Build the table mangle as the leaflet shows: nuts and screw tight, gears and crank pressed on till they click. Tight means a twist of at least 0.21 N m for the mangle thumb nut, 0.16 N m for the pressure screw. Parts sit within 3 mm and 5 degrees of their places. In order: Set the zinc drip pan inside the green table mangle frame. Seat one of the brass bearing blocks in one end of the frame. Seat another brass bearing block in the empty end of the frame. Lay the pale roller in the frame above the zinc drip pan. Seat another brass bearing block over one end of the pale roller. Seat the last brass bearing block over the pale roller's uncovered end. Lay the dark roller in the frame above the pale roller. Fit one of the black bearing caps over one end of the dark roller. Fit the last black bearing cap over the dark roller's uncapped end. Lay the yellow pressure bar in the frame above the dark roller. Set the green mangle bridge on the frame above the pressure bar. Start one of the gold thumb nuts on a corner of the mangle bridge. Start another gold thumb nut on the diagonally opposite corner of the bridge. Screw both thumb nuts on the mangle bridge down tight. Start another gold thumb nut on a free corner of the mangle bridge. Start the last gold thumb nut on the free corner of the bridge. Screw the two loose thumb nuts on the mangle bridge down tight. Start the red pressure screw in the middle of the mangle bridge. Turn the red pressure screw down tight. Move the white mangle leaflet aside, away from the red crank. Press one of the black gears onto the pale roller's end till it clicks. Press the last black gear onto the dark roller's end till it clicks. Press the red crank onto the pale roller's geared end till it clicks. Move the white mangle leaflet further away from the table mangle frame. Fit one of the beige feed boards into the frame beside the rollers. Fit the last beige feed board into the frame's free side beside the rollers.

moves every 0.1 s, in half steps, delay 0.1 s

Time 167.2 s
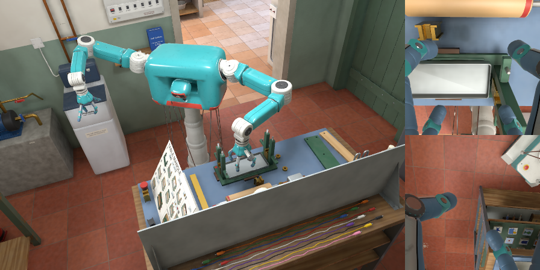C542 R322748596500600499592499461046t500471623i596500609m500530623r404500609e319684667 L526768497500600501455500411090t500552624i551500623m500449623r449500624e576708550

L526580453
L523574456
R501498502 L520558466
L515538478
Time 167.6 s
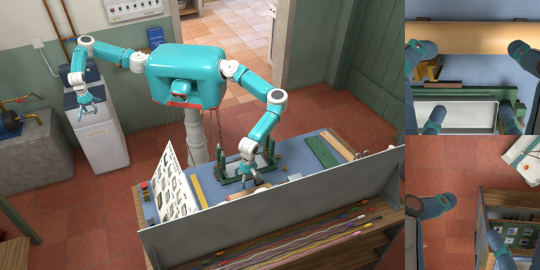C542 R322748596500600499592499461046t500471623i596500609m500530623r404500609e319684667 L532786487499600500455500411090t500552624i551500623m500449623r449500624e571717546

L507518489
L501504497499500498500
hold
hold
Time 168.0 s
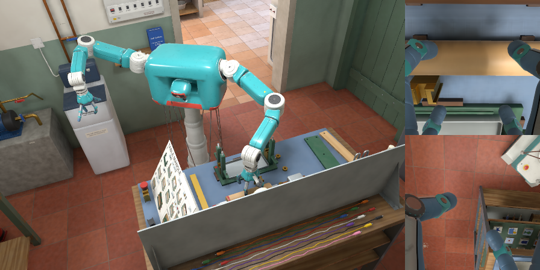C542 R322748596500600499592499461046t500471623i596500609m500530623r404500609e319684667 L534792484500600500455500411090t500552624i551500623m500449623r449500624e568720545

hold
L501496502
L501510502
L499536503
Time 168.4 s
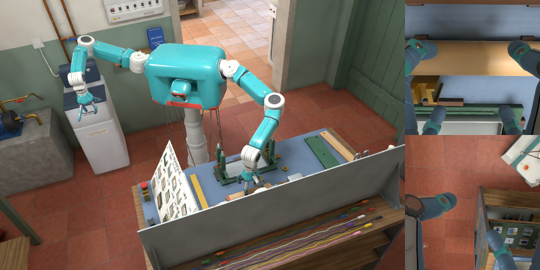C542 R322748596500600499592499461046t500471623i596500609m500530623r404500609e319684667 L533791484500600500455500411090t500552624i551500623m500449623r449500624e568720545

L499554503498502501500
L499556503
L501550502
L501546502
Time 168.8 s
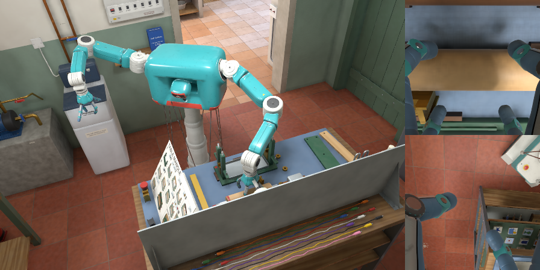C542 R322748596500600499592499461046t500471623i596500609m500530623r404500609e319684667 L533801484500600499454500411090t500552624i551500623m500449623r449500624e567725545

L501534502
hold
hold
hold
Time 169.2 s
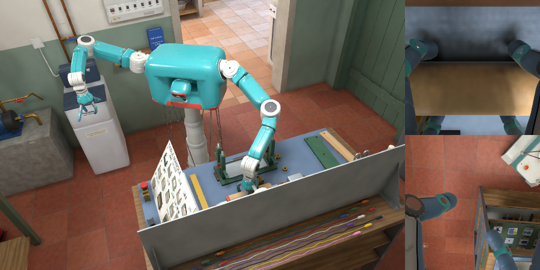C542 R322748596500600499592499461046t500471623i596500609m500530623r404500609e319684667 L533809484500600499454500411090t500552624i551500623m500449623r449500624e565729545

Lt500491500i492500500m500508500r508500500
Lt500487500i489500500m500511500r511500500
Li489500500m500511500r511500500
L501498502t500492500i489500500m500511500r511500500
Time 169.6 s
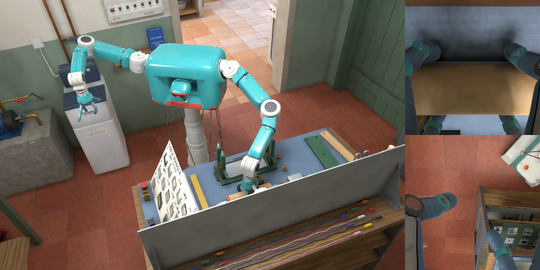C542 R322748596500600499592499461046t500471623i596500609m500530623r404500609e319684667 L533809484500600499454499411078t500545624i546500623m500454623r454500624e565729545

Lt500494498i491500498m500509498r509500498
Lt500479494i471500491m500530491r530500491
Lt500466485i455500477m500545477r545500477
Lt500464483i452500473m500548473r548500473
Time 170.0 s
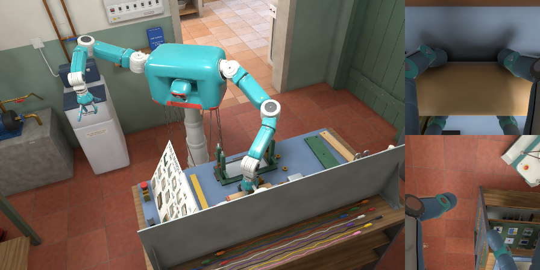C542 R322748596500600499592499461046t500471623i596500609m500530623r404500609e319684667 L533809484500600499454499411069t500541623i541500623m500459623r459500623e565729545

Lt500465484i453500474m500547474r547500474
Lt500466485i454500475
hold
Lm500546475
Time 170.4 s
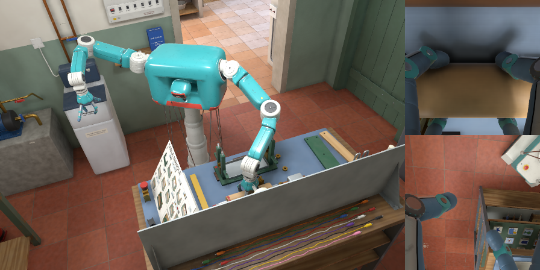C542 R322748596500600499592499461046t500471623i596500609m500530623r404500609e319684667 L533809484500600499454500411063t500538622i538500622m500461622r461500622e564730545

hold
hold
L501492502
L501490502t500467486i455500476r546500475
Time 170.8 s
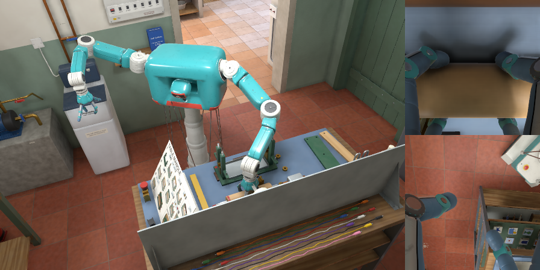C542 R322748596500600499592499461046t500471623i596500609m500530623r404500609e319684667 L533809484500600499454500411063t500538622i538500622m500461622r461500622e564730545

hold
L498490501
hold
hold
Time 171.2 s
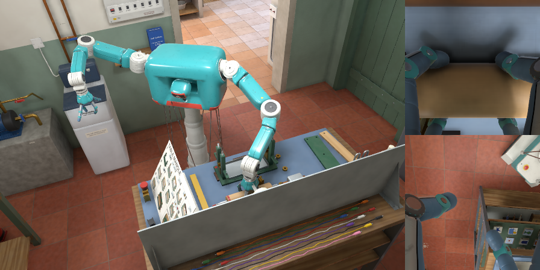C542 R322748596500600499592499461046t500471623i596500609m500530623r404500609e319684667 L533809484500600499454499411064t500538622i538500622m500461622r461500622e565729545

L499468503
L496442508500502500500
L485416518500504500500
L472400529500508500500
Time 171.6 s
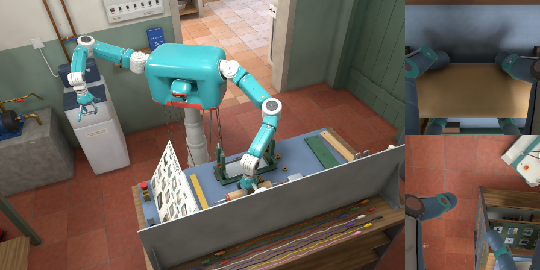C542 R322748596500600499592499461046t500471623i596500609m500530623r404500609e319684667 L533804484500600499453499412064t500538622i538500622m500461622r461500622e566726545

L464390536500510500500
L459392540501510502500
L458394542501512502500
L459394542500512500500
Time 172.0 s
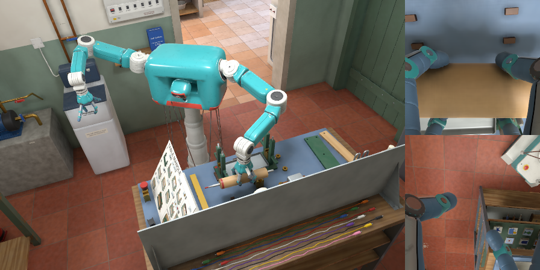C542 R322748596500600499592499461046t500471623i596500609m500530623r404500609e319684667 L525783491500600499447499415063t500538622i538500622m500461622r461500622e572716547

L459394540500512500500
L457396540502512499500
L456398543502512499500e492454496
L453402546500512500500
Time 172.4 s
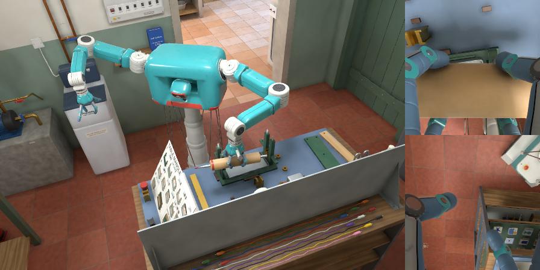C542 R322748596500600499592499461046t500471623i596500609m500530623r404500609e319684667 L516761500500600500440500420063t500538622i538500622m500461622r461500622e572707547

L444418553500514500500
L440440559501516502500
L448470552501514502500
L463494538500510500500
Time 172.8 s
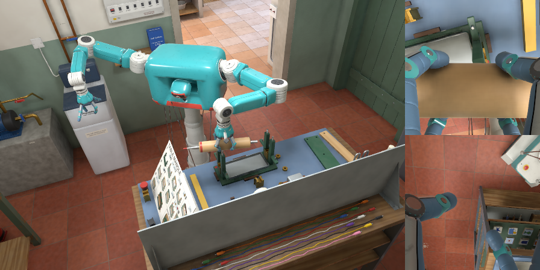C542 R322748596500600499592499461046t500471623i596500609m500530623r404500609e319684667 L506746509500600500433500426063t500538622i538500622m500461622r461500622e569699545

L479502520500506500500
L494498506
hold
hold
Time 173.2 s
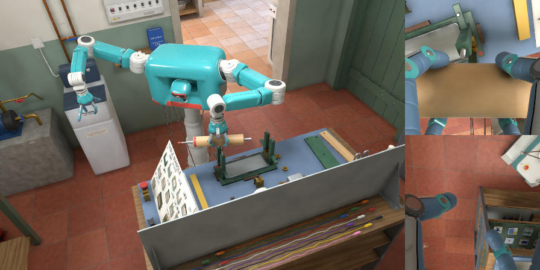C542 R322748596500600499592499461046t500471623i596500609m500530623r404500609e319684667 L500745515500600499428500430063t500538622i538500622m500461622r461500622e567700543

hold
hold
L501496502
L501498502
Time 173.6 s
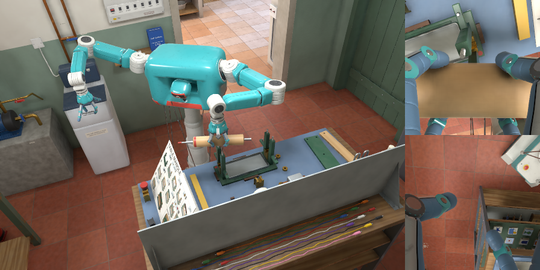C542 R322748596500600499592499461046t500471623i596500609m500530623r404500609e319684667 L500745515500600500428500430063t500538622i538500622m500461622r461500622e567700543

hold
hold
hold
B500500503
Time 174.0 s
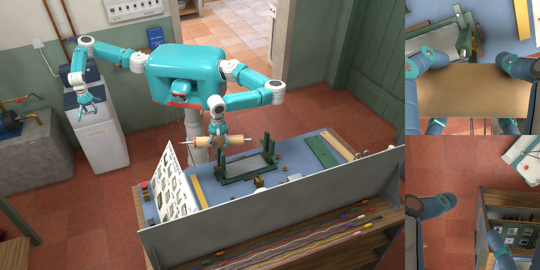C542 R322748596500600499592499461046t500471623i596500609m500530623r404500609e319684667 L500745515500600500428500430063t500538622i538500622m500461622r461500622e567700543

B501500515
B501500533
R502498499 L503494503 B501501550
R501498497 L505494502 B502502560
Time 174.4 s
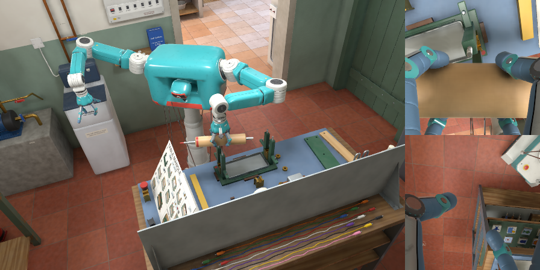C542 R323748590500600499594499465046t500471623i596500609m500530623r404500609e318684661 L504745517500600500431500428063t500538622i538500622m500461622r461500622e570700548

R501498497 B502504565
B502505564
B502507557
B502509544
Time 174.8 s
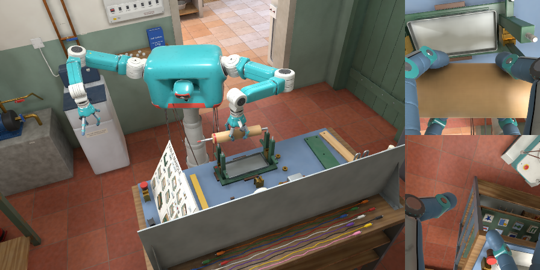C542 R333748565500600499598499483046t500471623i596500609m500530623r404500609e314684633 L524745527500600500446499416063t500538622i538500622m500461622r461500622e583700569

B501511528
R498498501 B500512510
R496498506 L496494501
hold
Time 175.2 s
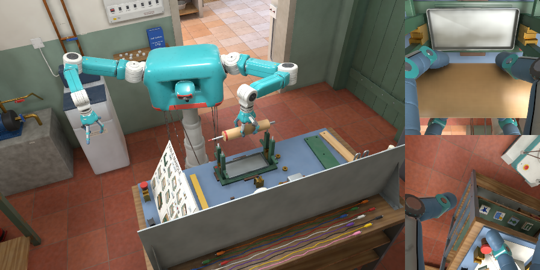C542 R339748551500600500600500492046t500471623i596500609m500530623r404500609e314684618 L534746531500600500454500411063t500538622i538500622m500461622r461500622e588700580

hold
hold
hold
Lt500468486i455501476m499545475r546501475
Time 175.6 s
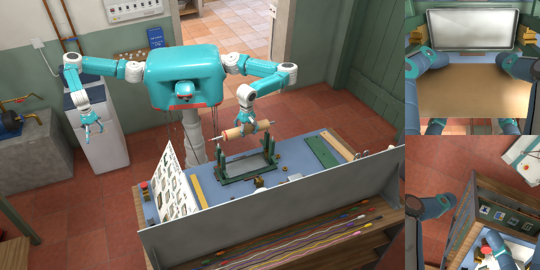C542 R339748551500600499600499492046t500471623i596500609m500530623r404500609e314684618 L534745531500600500454500411063t500538622i538500622m500461622r461500622e588700579

R499496504 Li455501476m499545475r546501475
L499492504i455501476m499545475r546501475
hold
L500498500 B500500500
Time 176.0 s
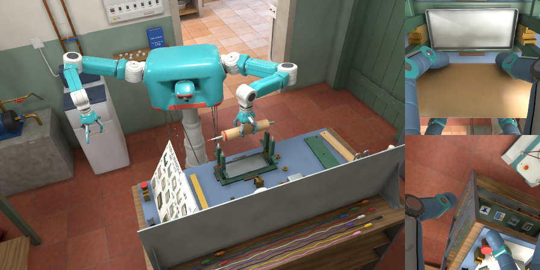C542 R339747552501600499600499492046t500471623i596500609m500530623r404500609e314684619 L533745531500600499454499411064t500538622i538500622m500461622r461500622e588700579

L499516503
L500536500
L500540506i455501476m499546475r546501475
L501532508500500500500i455501476m499546475r546501475
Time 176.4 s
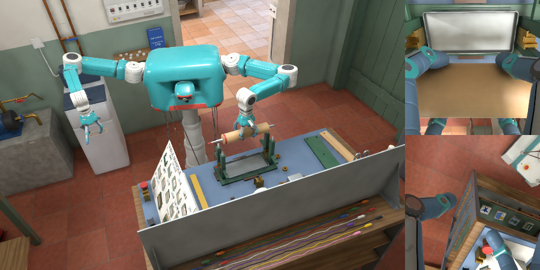C542 R339748551501600500600499491046t500471623i596500609m500530623r404500609e314684618 L533749530500600500453500412063t500538622i538500622m500461622r461500622e588702578

L501520502i455501476m499546475r546501475
L499504498i455501476m499546475r546501475
R500498500 Li455501476m499546475r546501475
Li455501476m499546475r546501475
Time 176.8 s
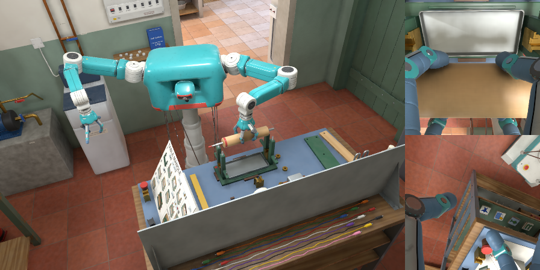C542 R339748552501600499600499491046t500471623i596500609m500530623r404500609e314684619 L533756531500600500453500412063t500538622i538500622m500461622r461500622e588705578

Li455501476m499546475r546501475
Li455501476m499546475r546501475
R500498500 L501506502i455501476m499546475r546501475
L502530506i455501476m499546475r546501475
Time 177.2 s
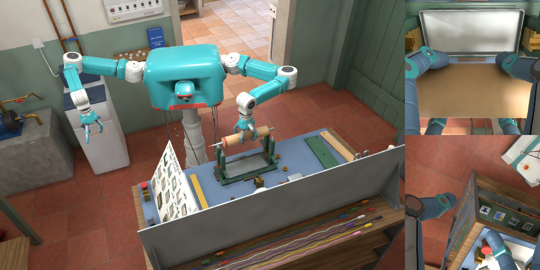C542 R339747552501600499600499491046t500471623i596500609m500530623r404500609e314684619 L533756531500600500453500412063t500538622i538500622m500461622r461500622e588705579

L503554508i455502476m499546475r546501475
L502568506i455502476m499546475r546501475
L499574503i455502476m499546475r546502475
R499498503 L498576501t500468487i455502476m499546475r546502475
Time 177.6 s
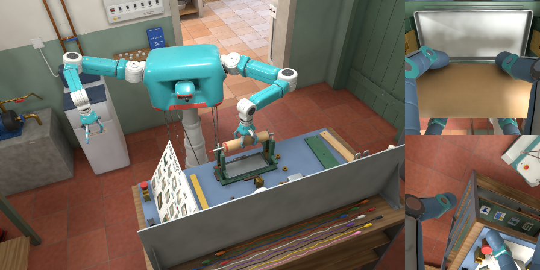C542 R339748552501600499600499492046t500471623i596500609m500530623r404500609e314684619 L534767532500600500454500411063t500538622i538500622m500461622r461500622e589710579

L498574501i455502476m499546475r546502475
R498498505 L501570502i455502476m499546475r546502475
L499556503i455502476m499546475r546502475
L499538503i455502476m499546475r546502475
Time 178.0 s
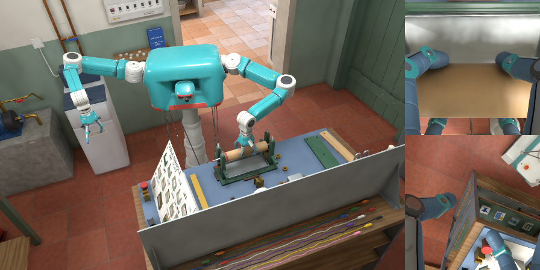C542 R339748552501600499600499492046t500471623i596500609m500530623r404500609e314684619 L534784532500600500454500411063t500538622i538500622m500461622r461500622e588719579

L499524503i455502476m499546475r546502475
L501516502i455502476m499546475r546502475
L501514502i455502476m499546475r546502475
L501514502i455502476m499546475r546502475
